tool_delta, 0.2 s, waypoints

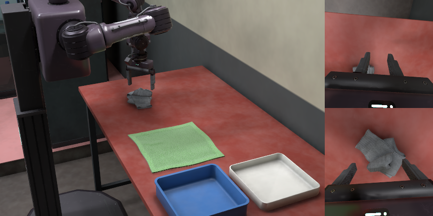R -110 806 1804, 0 100 0, -89 0 47, 109. L -127 756 2017, 0 100 0, 93 0 37, 41. Base. Camera 1693, -1 46 89, 100 2 0

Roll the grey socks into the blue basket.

R494500502500500471464 L501500500 B500500500
